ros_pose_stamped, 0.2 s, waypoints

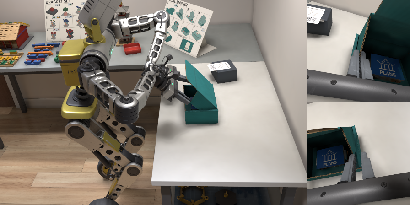R 450 -182 142, 72 0 -70, 0 -100 0, 13. L 469 36 113, 92 1 -39, 2 -100 1, 2. Base. Camera 421 -1426 1017, -8 81 -58, 100 4 -8
right_pose: {position: {x: 0.4501, y: -0.1821, z: 0.1418}, orientation: {x: -0.921, y: 0.002, z: -0.390, w: 0.000}}
right_gripper: {position: 0.0127}
left_pose: {position: {x: 0.4693, y: 0.0361, z: 0.1132}, orientation: {x: 0.834, y: 0.010, z: 0.551, w: 0.001}}
left_gripper: {position: 0.0017}
base: {forward: 0.0000, left: 0.0000, turn_left: 0.000}

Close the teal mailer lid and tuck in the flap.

right_pose: {position: {x: 0.4327, y: -0.1965, z: 0.1771}, orientation: {x: -0.937, y: -0.095, z: -0.334, w: -0.034}}
right_gripper: {position: 0.0162}
left_pose: {position: {x: 0.4696, y: 0.0361, z: 0.1129}, orientation: {x: 0.834, y: 0.011, z: 0.551, w: 0.001}}
left_gripper: {position: 0.0001}
base: {forward: 0.0001, left: 0.0000, turn_left: 0.000}
